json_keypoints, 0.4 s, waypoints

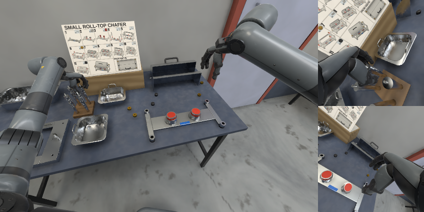R 640 -151 325, 1 0 -100, 95 32 1, 69, tips 17 4 124, 27 89 125, 6 89 125, -13 40 66. L 665 534 143, -1 2 -100, -99 17 1, 40, tips 17 -19 123, 26 -75 124, 6 -75 125, -13 -40 67. Base. Camera 131 10 603, 70 8 -71, 12 -99 0
{"right": {"points": [639.4, -151.6, 444.6, 598.2, -165.5, 324.3, 681.9, -136.7, 324.9], "thumb": [16.5, 4.1, 123.8], "index": [27.4, 89.2, 124.8], "middle": [5.6, 89.2, 124.8], "ring": [-13.1, 40.2, 66.2]}, "left": {"points": [665.5, 531.9, 262.7, 635.0, 539.5, 143.1, 694.2, 529.2, 142.4], "thumb": [16.7, -18.6, 123.2], "index": [26.1, -75.1, 124.3], "middle": [5.6, -75.3, 125.2], "ring": [-13.1, -40.1, 67.0]}, "base": [0.0, 0.0, 0.000]}

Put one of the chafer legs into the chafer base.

{"right": {"points": [639.2, -152.0, 444.6, 598.1, -165.8, 324.4, 681.7, -137.1, 324.9], "thumb": [16.7, 4.8, 123.8], "index": [27.0, 89.4, 124.8], "middle": [5.6, 88.7, 124.8], "ring": [-13.3, 40.6, 65.9]}, "left": {"points": [664.6, 531.8, 263.4, 644.3, 537.8, 143.6, 683.3, 531.0, 143.2], "thumb": [16.7, -29.6, 123.2], "index": [25.1, -63.7, 124.3], "middle": [5.6, -62.7, 124.5], "ring": [-13.1, -40.2, 67.2]}}
